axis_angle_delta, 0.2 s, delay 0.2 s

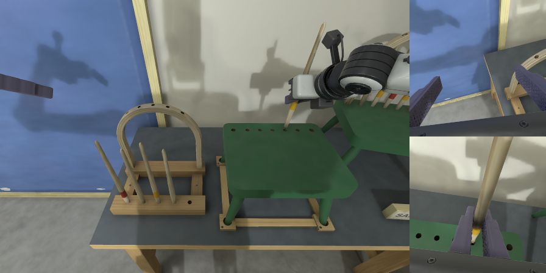R 645 -262 309, 75 -1 -66, -1 -100 0, 14. L 532 413 402, 76 -10 -65, -14 -99 0, 128. Base. Head 0 42. Camera 154 0 604, 74 0 -67, 0 -100 0

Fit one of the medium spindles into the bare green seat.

right position: -0.1 -0.1 -2.0; rotation: 0.22 0.88 -0.43 0.1; gripper: 0.9
left position: 0.0 0.0 0.0
base: 0.0 0.0 0.0
head: -0.1 -0.1
